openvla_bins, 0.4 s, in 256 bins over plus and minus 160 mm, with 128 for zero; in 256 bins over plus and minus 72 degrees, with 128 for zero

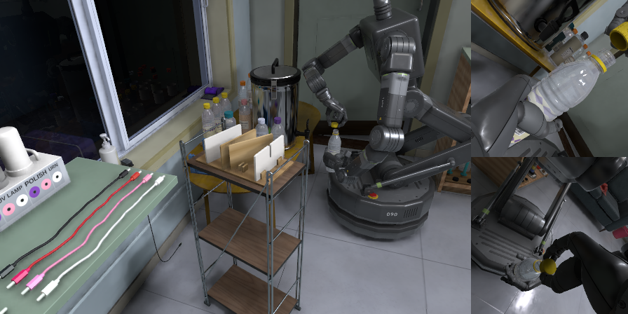R 471 -158 1592, 1 87 49, 96 12 -24, 23, tips 14 28 124, 24 66 125, 7 68 125, -10 43 56, -22 42 51. L 506 -37 1699, 47 -46 75, 88 21 -42, 25, tips 17 -20 125, 23 -73 127, 6 -48 117, -12 -53 118, -28 -90 109. Base. Camera 1278, -6 -86 -51

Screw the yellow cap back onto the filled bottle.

132 130 127 129 119 119 23 128 128 128 128 128 128 128 128 128 128 128 128 128 128 128 128 128 128 128 128 128 28 128 128 128 128 128 128 128 128 128 128 128 128 128 128 128 128 128 128
